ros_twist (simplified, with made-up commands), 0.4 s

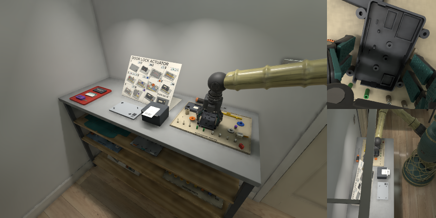R 672 -357 33, 14 -6 -99, -57 -82 -3, 90. Base. Camera 138 -17 490, 82 -14 -55, -17 -98 0

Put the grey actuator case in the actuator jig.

twist: {linear: {x: 0.001, y: -0.001, z: -0.002}, angular: {x: 0.00, y: 0.00, z: 0.00}}
gripper: {position: 0.049}
cmd_vel: {linear: {x: 0.000, y: 0.000}, angular: {z: 0.000}}
